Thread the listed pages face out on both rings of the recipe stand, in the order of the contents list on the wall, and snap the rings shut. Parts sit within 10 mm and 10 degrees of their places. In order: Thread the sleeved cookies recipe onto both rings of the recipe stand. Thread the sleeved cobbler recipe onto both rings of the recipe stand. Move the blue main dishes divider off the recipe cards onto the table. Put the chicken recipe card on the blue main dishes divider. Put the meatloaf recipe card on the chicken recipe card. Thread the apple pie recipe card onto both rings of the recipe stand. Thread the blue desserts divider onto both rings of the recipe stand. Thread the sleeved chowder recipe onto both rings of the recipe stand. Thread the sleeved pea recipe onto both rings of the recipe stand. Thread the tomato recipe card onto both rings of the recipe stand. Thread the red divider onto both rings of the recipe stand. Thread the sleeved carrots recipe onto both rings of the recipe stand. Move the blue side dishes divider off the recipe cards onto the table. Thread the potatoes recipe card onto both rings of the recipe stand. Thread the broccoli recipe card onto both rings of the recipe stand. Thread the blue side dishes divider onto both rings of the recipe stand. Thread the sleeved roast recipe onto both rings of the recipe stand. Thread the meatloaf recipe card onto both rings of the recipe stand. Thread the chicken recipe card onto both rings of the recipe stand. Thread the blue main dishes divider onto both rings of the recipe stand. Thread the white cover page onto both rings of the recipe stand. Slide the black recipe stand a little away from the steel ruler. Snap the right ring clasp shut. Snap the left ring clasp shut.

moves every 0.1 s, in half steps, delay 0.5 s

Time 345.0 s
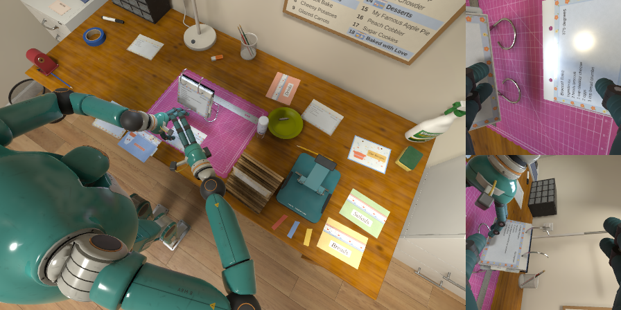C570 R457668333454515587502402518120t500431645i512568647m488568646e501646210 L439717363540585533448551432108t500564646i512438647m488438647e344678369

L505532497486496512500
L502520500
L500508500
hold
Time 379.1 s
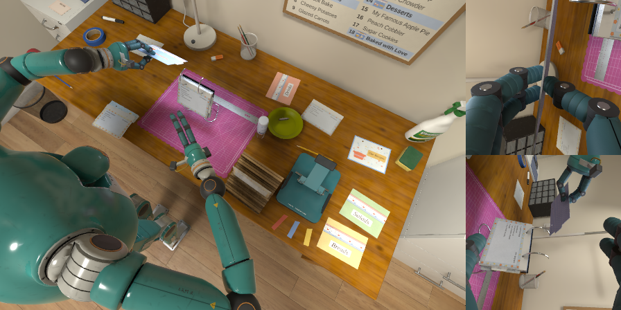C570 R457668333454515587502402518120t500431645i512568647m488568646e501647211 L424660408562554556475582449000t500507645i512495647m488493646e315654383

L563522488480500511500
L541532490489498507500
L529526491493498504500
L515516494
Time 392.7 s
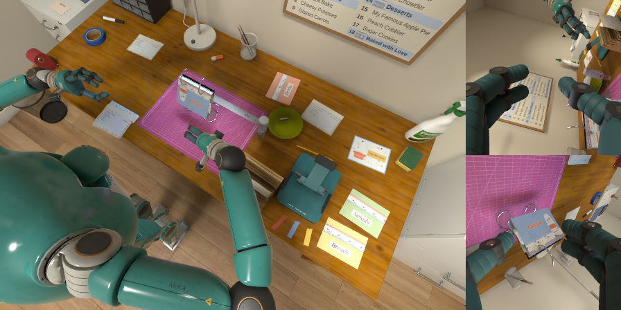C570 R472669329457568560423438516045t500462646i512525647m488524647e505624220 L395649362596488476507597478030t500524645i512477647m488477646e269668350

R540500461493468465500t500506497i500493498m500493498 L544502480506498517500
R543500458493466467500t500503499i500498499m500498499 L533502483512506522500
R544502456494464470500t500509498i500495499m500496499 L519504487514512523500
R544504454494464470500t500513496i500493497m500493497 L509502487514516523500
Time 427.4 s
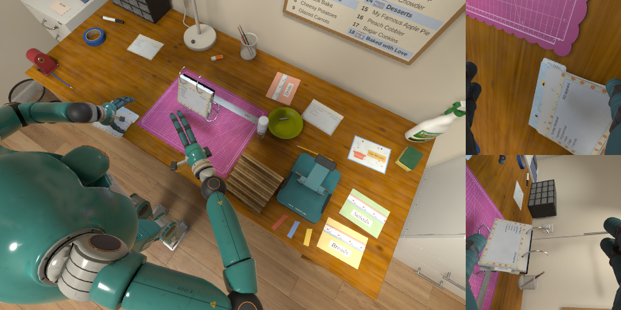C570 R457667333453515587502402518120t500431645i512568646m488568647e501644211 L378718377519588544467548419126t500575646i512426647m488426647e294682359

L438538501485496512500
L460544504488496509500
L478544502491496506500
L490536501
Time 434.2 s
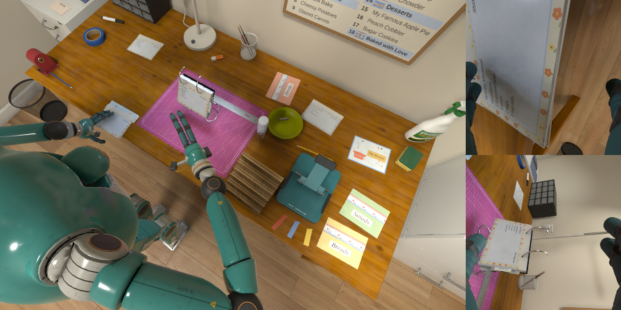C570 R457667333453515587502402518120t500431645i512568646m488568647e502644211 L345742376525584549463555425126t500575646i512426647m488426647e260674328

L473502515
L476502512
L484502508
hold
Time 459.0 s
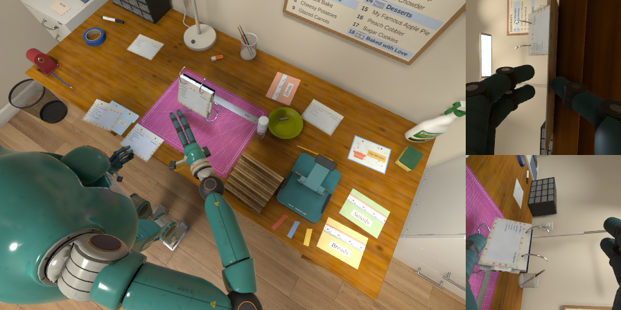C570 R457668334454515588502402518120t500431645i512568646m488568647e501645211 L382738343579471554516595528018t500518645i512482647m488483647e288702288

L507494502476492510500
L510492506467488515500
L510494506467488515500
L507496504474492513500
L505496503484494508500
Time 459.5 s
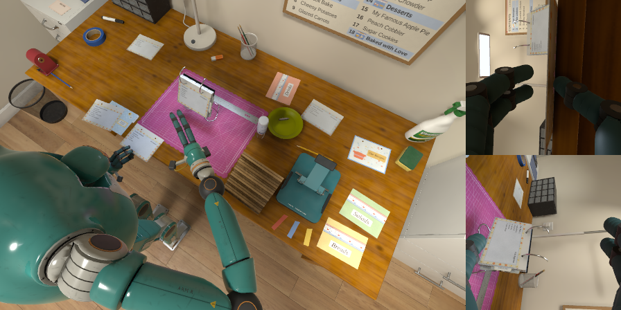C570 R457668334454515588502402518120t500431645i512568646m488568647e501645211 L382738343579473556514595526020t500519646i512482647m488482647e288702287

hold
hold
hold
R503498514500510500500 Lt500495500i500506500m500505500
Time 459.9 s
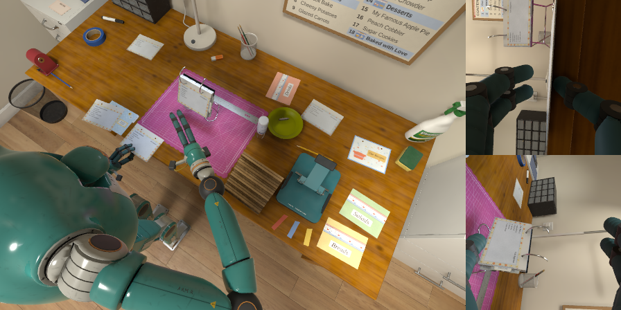C570 R457667334454515588502402518120t500431645i512568646m488568647e501645211 L384737344576495565503600505020t500519646i512482647m488482647e286698277

R506498530502522500500
R510496547508534498500 Lt500495500i500506500m500505500
R515496558514544498500e500554548 Lt500494500i500506500m500506500
R515494564518552499500e492578566 Lt500495500i500506500m500506500
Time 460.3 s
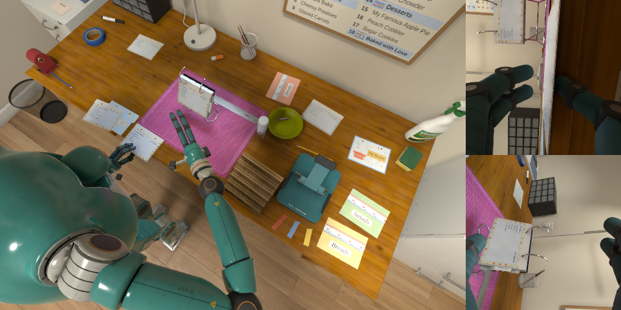C570 R457668334454515588502402518120t500431645i512568646m488568647e501645211 L384737345574500567500600500020t500519646i512482647m488482647e287697273

R516494568516556500500 Lt500494500i500506500m500506500
R515494575505556497500 Lt500494500i500506500m500506500
R515494581493556496500 Lt500497499i500503499m500503499
R513492583479552499500 Lt500495497i500505497m500504498
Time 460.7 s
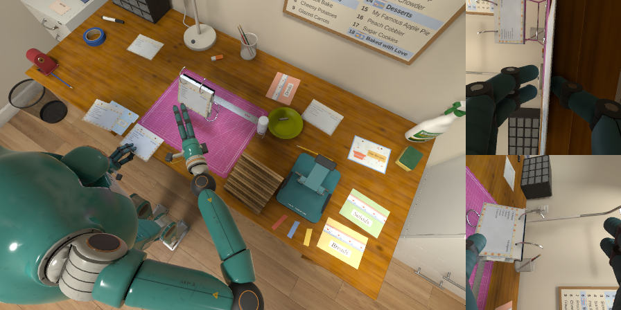C570 R459667341472512595504401514120t500431645i512568646m488568647e502647215 L384737345574500567500600501009t500514646i512488647m488487647e287697273

R515494583468548502500
R522494585468548502500e456488660 Lt500493497i500506498m500505498
R525496591473546501500e445482648
R532506585484534500500e452484603
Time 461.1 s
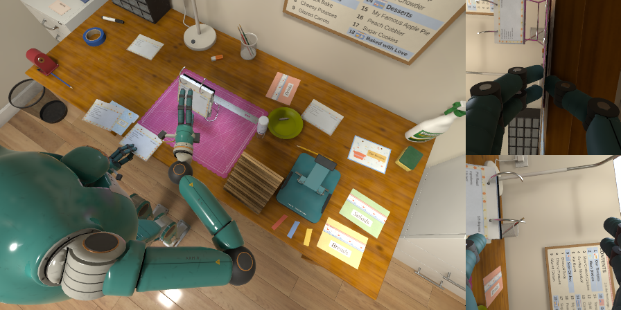C570 R463666356511504599506400504120t500431645i512568646m488568647e500664233 L384737344574500567500600501000t500508646i512493648m488493647e287697273

R535512573494520500500e468488560 L500500500
R524514552
R503510534
R489504523
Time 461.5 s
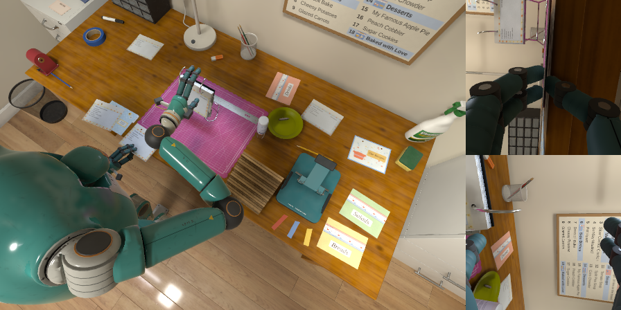C570 R468665374545524586512403521120t500431645i512568646m488568647e493667267 L384737345574500567500600500000t500508645i512494647m488494647e287697273

R484502517500500500500
R488500509
hold
hold
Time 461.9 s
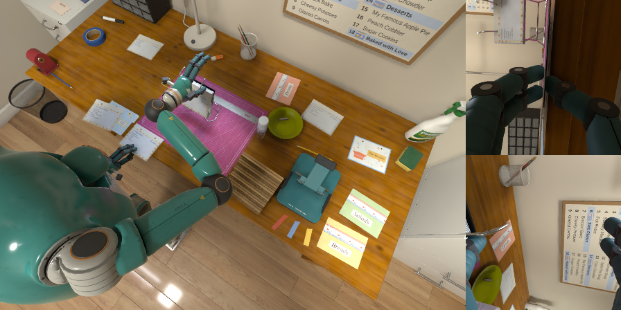C570 R474667388555528578514404524120t500431645i512568646m488568647e485664283 L384737344574500567500600500000t500509646i512493648m488493647e287697273

hold
hold
R498496484
R492490467
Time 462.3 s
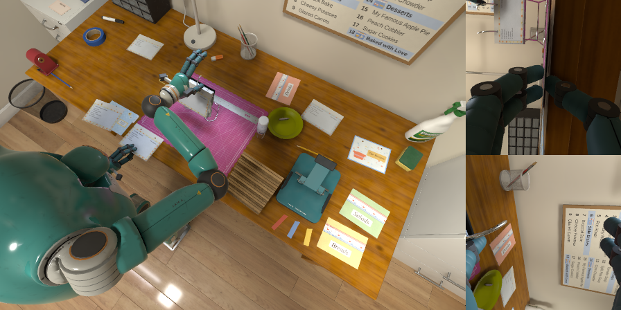C570 R471667391555528578514404524120t500431645i512568646m488568647e482665286 L384737345574500567500600501000t500509646i512493648m488493647e287697273

R477484444500496502500e517502477
R463482427502490501500e524504465
R465488414508476500500e543510427
R477498411515460500500e559510384
R488506414521452501500e562506350
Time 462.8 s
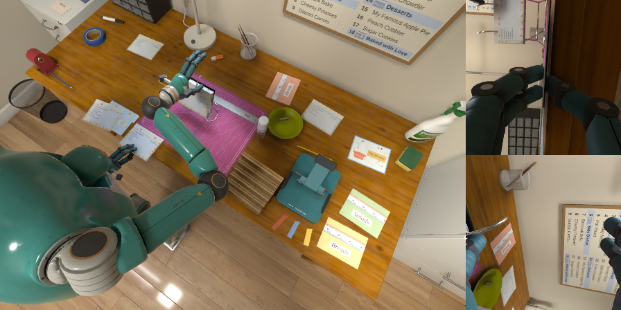C570 R470667389555528579514404524120t500431645i512568646m488568647e483665286 L384737345574500567500600501000t500508645i512494647m488494647e287697273

R492508421527450501500e552496340
R492510421523448502500e541476337
R492512420515446502500e530456344
R492508420503444503500
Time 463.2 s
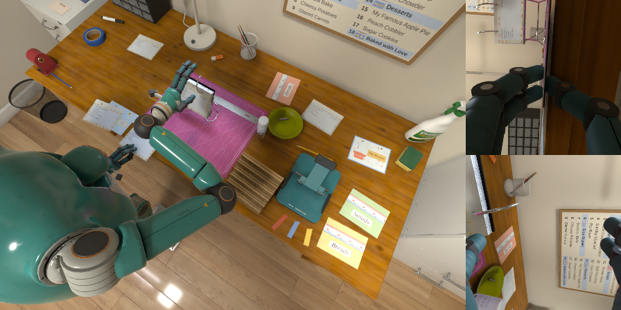C570 R463664374544525586512403522120t500431645i512568646m488568647e488666277 L384737345574500567500600501000t500508645i512494647m488494647e287697273

R493512423492444502500
R494508427488446503500
R493508434488450503500
R495506450492460502500
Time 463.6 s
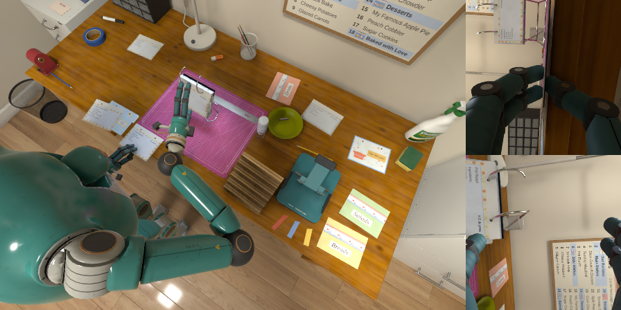C570 R461665357509509599507401509120t500431645i512568646m488568647e499665244 L384737345575500567500600501000t500508645i512494647m488494647e287697273

R498504468498474500500
R498500484500486502500
hold
hold
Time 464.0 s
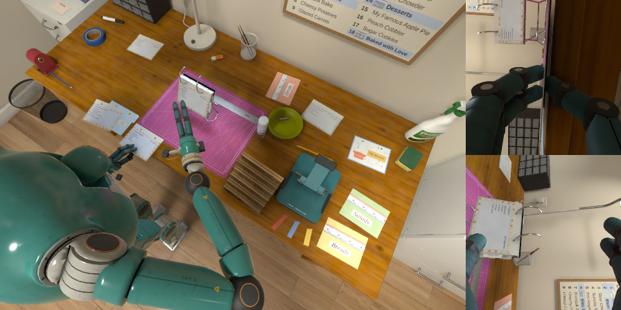C570 R458667340470514594504401516120t500431645i512568646m488568647e503649219 L384737345575500567500600501000t500508645i512494647m488494647e287697273

hold
R501500518500510498500
R500498539500522498500
R500494566502538500500
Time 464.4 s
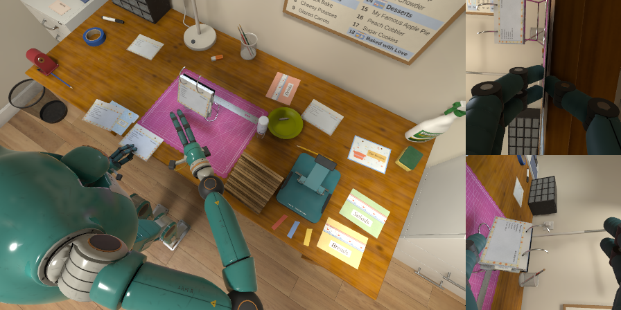C570 R457668334455515588502402519120t500431645i512568646m488568647e502644212 L384737345574500567500600501000t500508645i512494647m488494647e287697273

R502494588504550501500
R502494603502556501500
R501494607496558499500e491556657
R498494604488558495500e475540674
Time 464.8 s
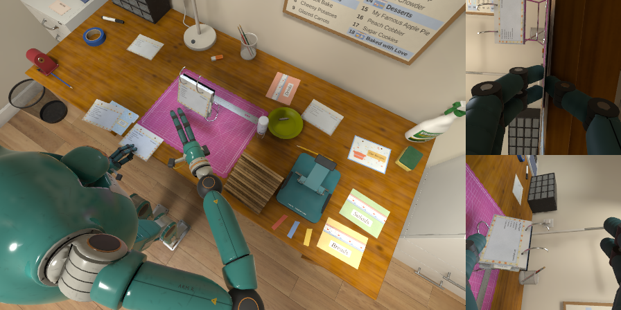C570 R457668337459516590503402519120t500431645i512568646m488568647e502644213 L384737344574500567500600501000t500508645i512494647m488494647e287697273

R496494598483558492500e456528681
R495492592481558490500
R496496590479556491500
R505498592486548493500
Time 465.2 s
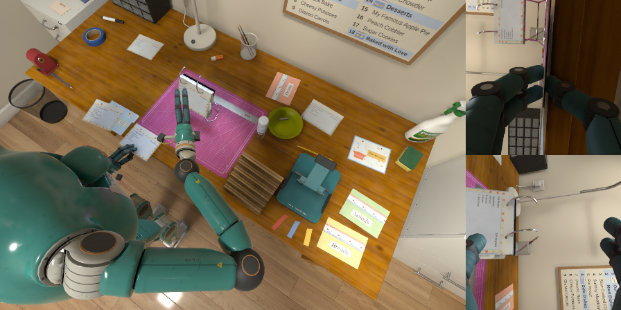C570 R458666356494514599510402514120t500431645i512568646m488568647e504653232 L384737344574500567500600501000t500508645i512494647m488494647e287697273

R518506593491538496500e425492602
R531512573495522497500e457488557
R535512547e487492520
R530510519500502500500e503500497
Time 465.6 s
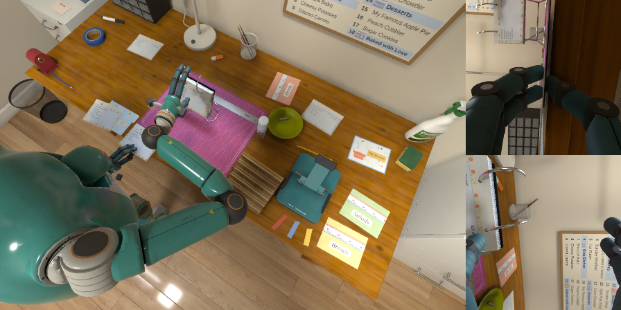C570 R459665376535524591512403521120t500431645i512568646m488568647e496659270 L384737345574500567500600500000t500508645i512494647m488494647e287697273

R518502499e508500492
R504498493
R489498490
R474490472
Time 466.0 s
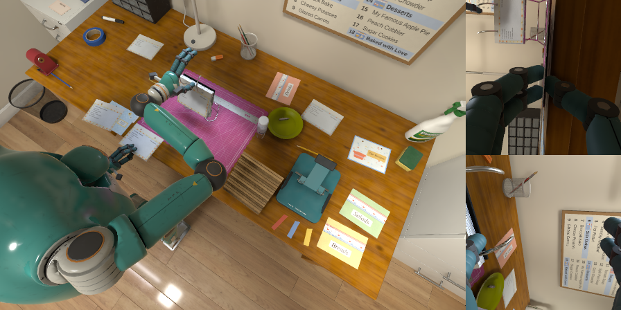C570 R464666393555528578514404524120t500431645i512568646m488568647e481658292 L384737345574500567500600501000t500508645i512494647m488494647e287697273

R464482447500498502500
R465484420505482503500e538506453
R473490404509466504500e566504411
R490502405514456505500e577504373
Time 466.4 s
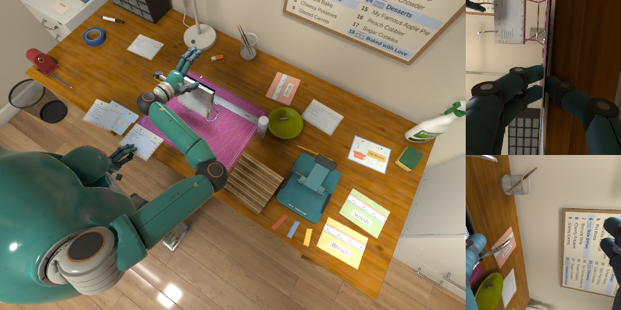C570 R466667393555528578514404524120t500431645i512568646m488568647e482658291 L384737345574500567500600501000t500507645i512494647m488494647e287697273

R503506415520448507500e577498342
R507510416522446507500e568486323
R506510412522444507500e549474320
R502508404514442505500
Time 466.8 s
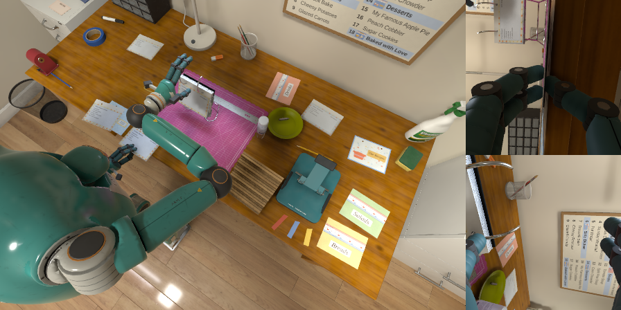C570 R459664381548527584513404523120t500431645i512568646m488568647e485659287 L384737345574500567500600500000t500508645i512494647m488494647e287697273

R501512401502440501500
R499508407496442499500
R499510418491446498500
R502508437493458498500
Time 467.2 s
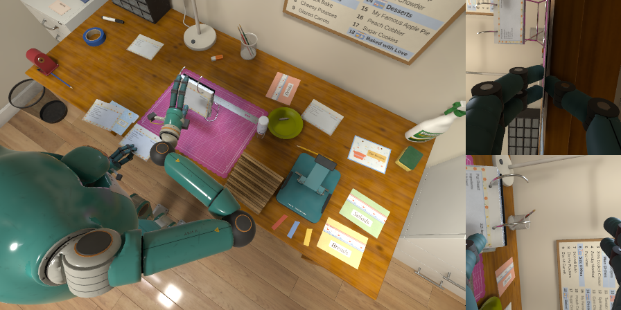C570 R458665362513515598511401513120t500431645i512568646m488568647e500659256 L384737345575500567500600501000t500508645i512494647m488494647e287697273

R504506458498472500500
R501502481500486502500
R501500496
hold
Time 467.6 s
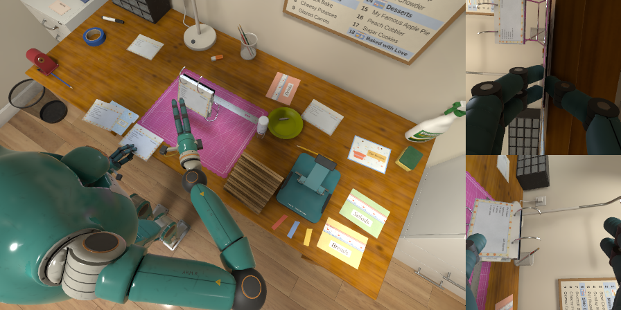C570 R457667342471514595506401516120t500431645i512568646m488568647e504647222 L384737344575500567500600501000t500508645i512494647m488494647e287697273

hold
L497484497
L494466493
L492442494498500500500
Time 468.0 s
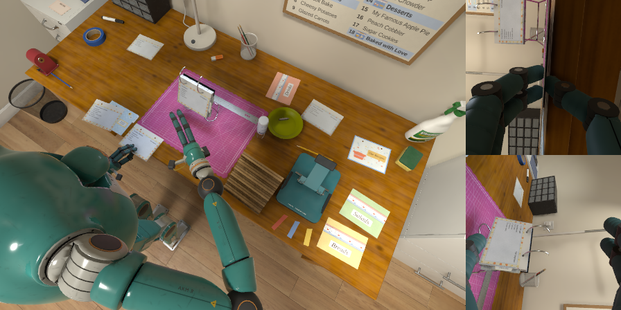C570 R456668334455515588503402519120t500431645i512568646m488568647e501645212 L384737344574500567500600501000t500508645i512494647m488494647e287697273

L495422503496502501500
L504410538492506502500
L513410575490512501500
L519414596489522499500
L520418602491528496500
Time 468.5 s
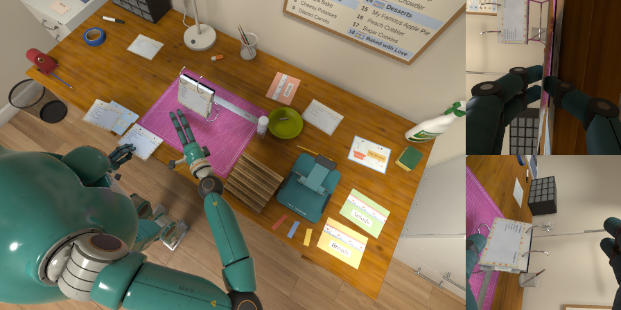C570 R456668334455515588503402518120t500431645i512568646m488568647e501646212 L384734344574500567500600501000t500508645i512494647m488494647e285695271

L521424606492528494500
L524428609490526494500
L530434608489522499500
L537434610488518503500e505460672
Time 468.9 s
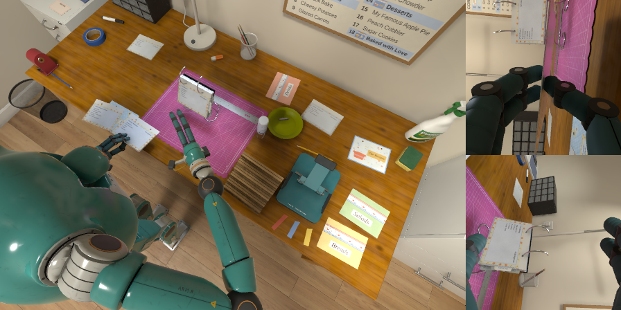C570 R457667334455515588503402518120t500431645i512568646m488568647e501646212 L385716351577504563499600495000t500508645i512494647m488494647e281693272

L544436606487514507500e523456655
L549436603484510510500e539450643
L556434599481506515500e558456628
L564430595481502521500
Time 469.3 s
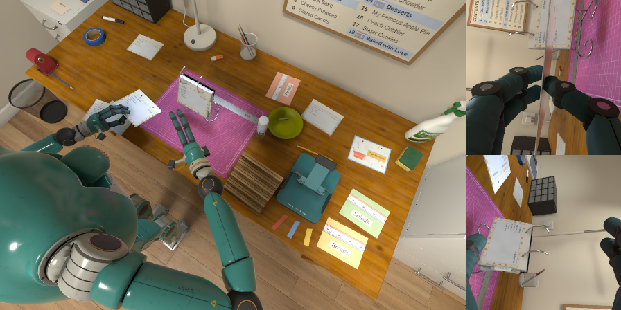C570 R456667334455515588503402518120t500431645i512568646m488568647e501646212 L390699374589505546500599488000t500508645i512494647m488494647e274694308

L571430583476496529500
L580424568472490534500
L583426541471484540500
L582428514472480542500
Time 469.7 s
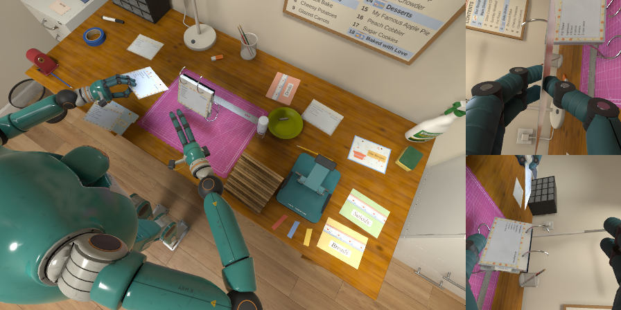C570 R456668334455515588503402518120t500431645i512568646m488568647e501646212 L399685397593513535494597478000t500508645i512494647m488494647e278685343

L579434486472478544500
L578438467472478544500
L585438462469480541500
L594438463469482539500
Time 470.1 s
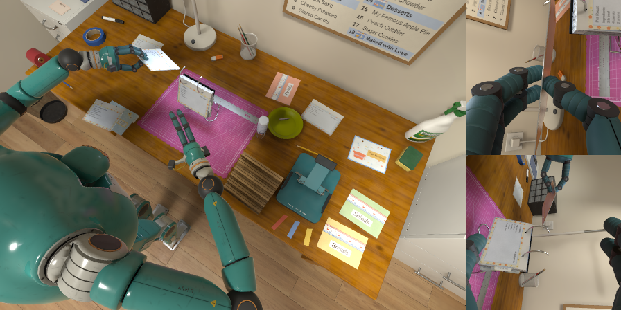C570 R456668334455515588503402518120t500431645i512568646m488568647e501646212 L414671414587537532477589461000t500508645i512494647m488494647e299675368

L592456474469490533500
L589478485471496524500
L574506491477498516500
L559522489482498511500
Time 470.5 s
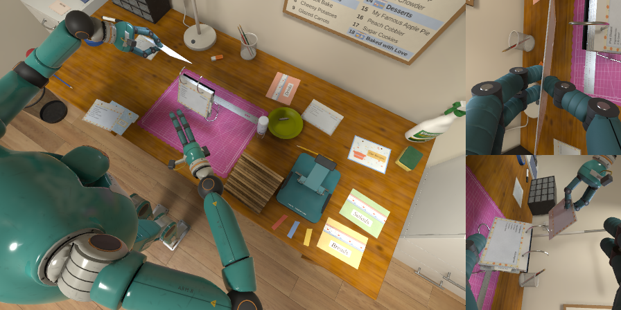C570 R456667334455515588503402518120t500431645i512568646m488568647e501646212 L431657413565568532459568439000t500508645i512494647m488494647e330655383

L539530490487498507500
L527526491493500504500
L515514494
L506506499
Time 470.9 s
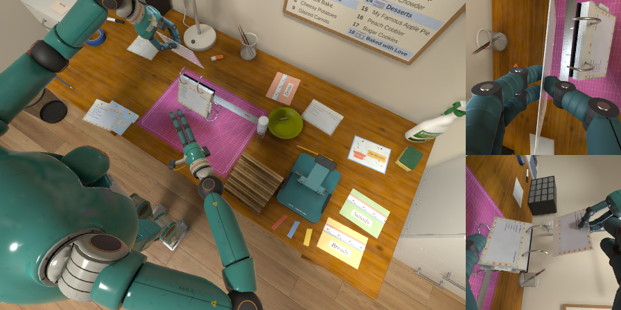C570 R457668334455515588503402518120t500431645i512568646m488568647e501646212 L450649407544588519451541423000t500508645i512494647m488494647e361635380

L500500500500500500500
hold
L500500500
L498500499500498500500
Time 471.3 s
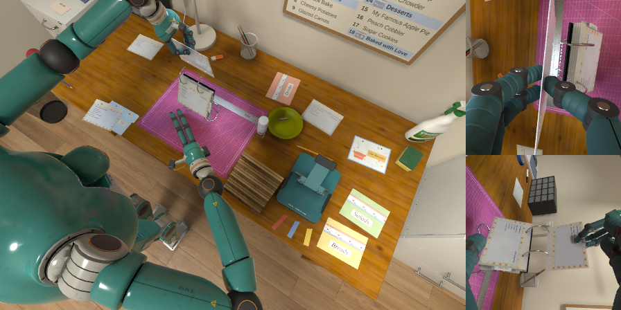C570 R457667334455515588503402518120t500431645i512568646m488568647e501646212 L460654404537592509449529419000t500508645i512494647m488494647e374630374

L494500493500496500500
L489500490500494500500
L488500486500494500500
L488500486500496500500
L491500490500496500500
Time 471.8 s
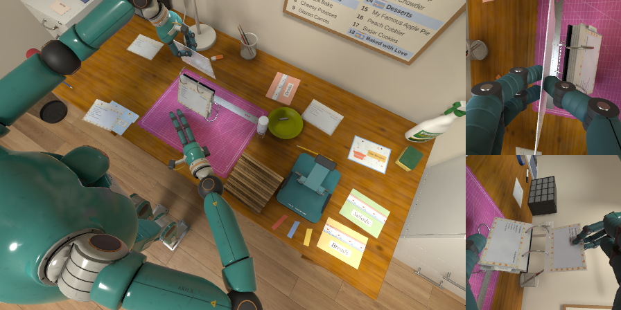C570 R456667334455515588503402518120t500431645i512568646m488568647e501646212 L460655403537592509449529419000t500508645i512494647m488494647e374630374

hold
L500500498
hold
hold
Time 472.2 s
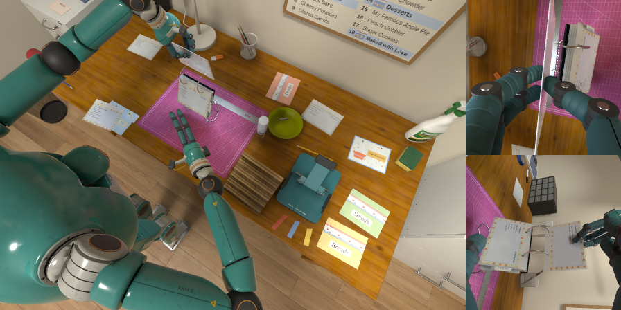C570 R456668334455515588503402518120t500431645i512568646m488568647e501646212 L459655401537592511452529417000t500508645i512494647m488494647e372632375

hold
L497498497
L494498493
L494498493
L494498493
L494500493500500498500
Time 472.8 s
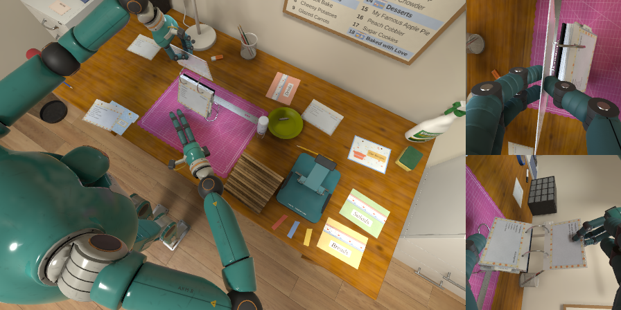C570 R456668334455515588503402518120t500431645i512568646m488568647e501646212 L457655400537592511454529416000t500508645i512494647m488494647e371633375

L492502494
L492502494
L494500493
hold
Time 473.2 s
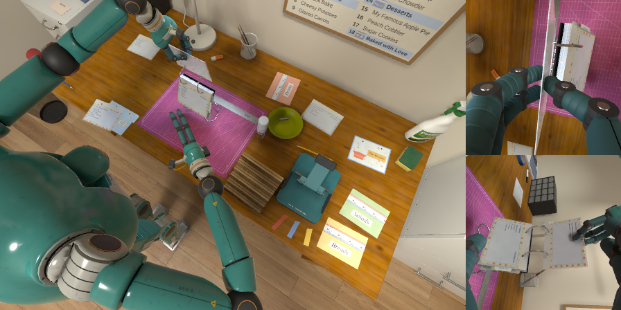C570 R456667334455515588503402518120t500431645i512568646m488568647e501646212 L457655399537592511454529416000t500508645i512494647m488494647e370634376

L498500499
hold
hold
hold
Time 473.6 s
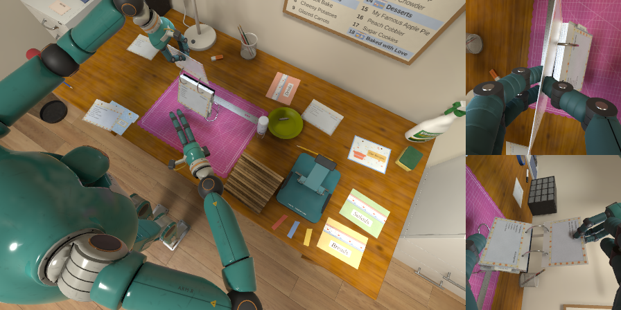C570 R456667334455515588503402518120t500431645i512568646m488568647e501646212 L455655398538592511454529416000t500504644i512497646m488495646e369636377

L494502493500502498500
L488504486499504496500i500504498
L486508485498506500500
L488508485500508502500i500503499
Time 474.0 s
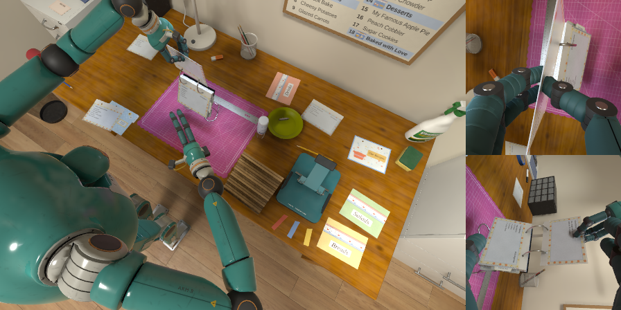C570 R456667334455515588503402518120t500431645i512568646m488568647e501646212 L455655397538592511454529416000t500504644i512497646m488495646e368636377

L485514475511504495500i500502499e468526510
L478522464525498483500
L470532456537498474500
L469538452544500470500
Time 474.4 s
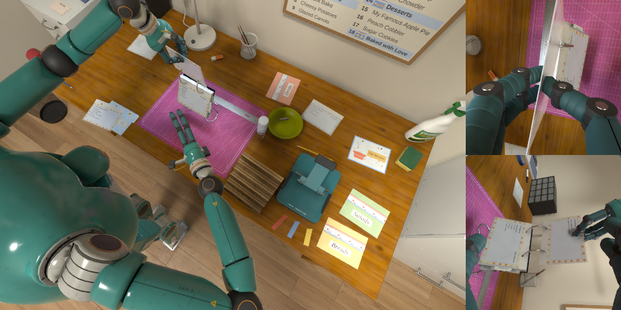C570 R457668334455515588503402518120t500431645i512568646m488568647e501646212 L453655396539591510453529417000t500505644i512497646m488495646e366638378

R500500500 L480528464531500477500
L494512483514500488500
hold
L500500500
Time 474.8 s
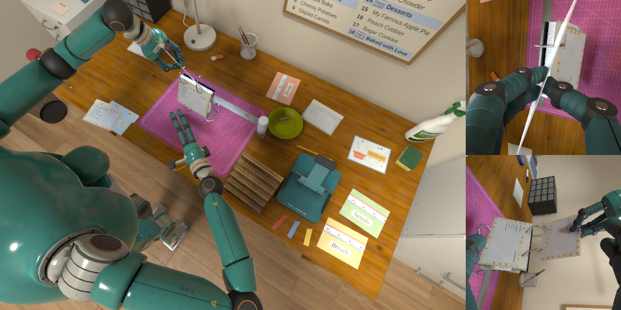C570 R457668334455515588503402518120t500431645i512568646m488568647e501646212 L450658390544588518453539421000t500504644i512499646m488492647e360644380

hold
Lt500504501i500498500m500500499
Lt500505502
Lt500505502
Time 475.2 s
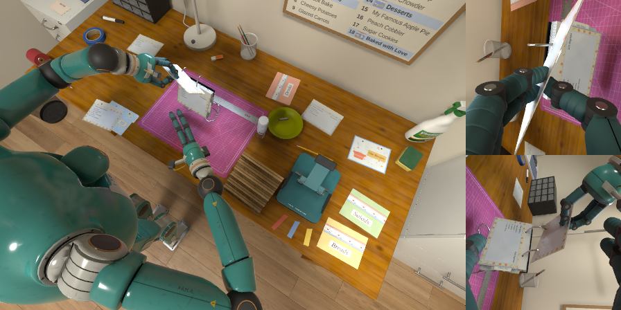C570 R456667334455515588503402518120t500431645i512568646m488568647e501646212 L446663384557574536462563432000t500504644i512499645m488492647e349655380

Lt500503501i500498500
Li500497500
Lt500499500
Li500497501
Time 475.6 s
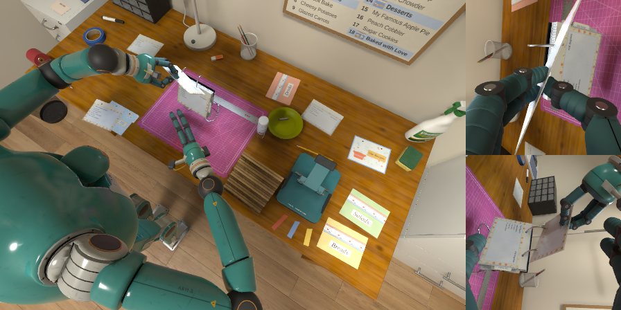C570 R456668334455515588503402518120t500431645i512568646m488568647e501646212 L446663384557574536462563432000t500505644i512499645m488491647e349655380

Li500497501m500501500
Lt500499499
hold
hold
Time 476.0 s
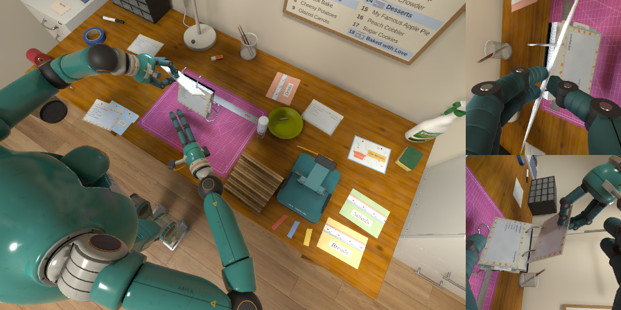C570 R456668334455515588503402518120t500431645i512568646m488568647e501646212 L446663384557574536462563432000t500511646i512496646m488490647e349655380

hold
hold
hold
hold
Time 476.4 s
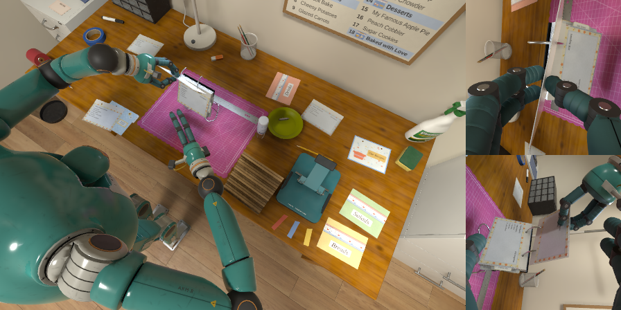C570 R456668334455515588503402518120t500431645i512568646m488568647e501646212 L446663384557574536462563432000t500509646i512493646m488491646e349655380

hold
L496510493507500494500t500508500i500492500m500492500
L492522486518500489500t500515500i500485500m500485500
L488532478525500483500
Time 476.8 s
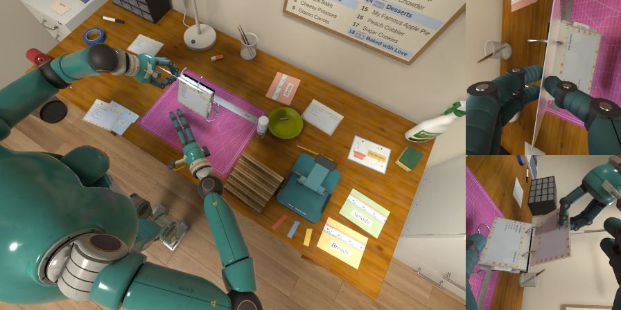C570 R456668334455515588503402518120t500431645i512568646m488568647e501646212 L446663384557574536462563432000t500509645i512492647m488491647e349655380

L487536474530500480500
L487540474532498479500
L490542476531498477500m500499500
L493546479531500477500
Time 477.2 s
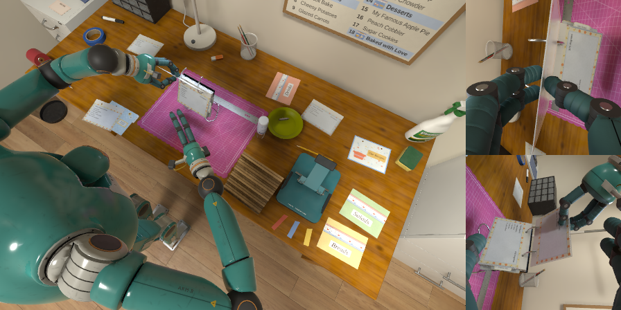C570 R457668334455515588503402518120t500431645i512568646m488568647e501646212 L446663384558572538463564433003t500510645i512491647m488490646e348656380

L496548485533500477500e463554470
L500554492533498477500e466552465
L503560497533498477500e469554460
L507568502532500481500e473550459
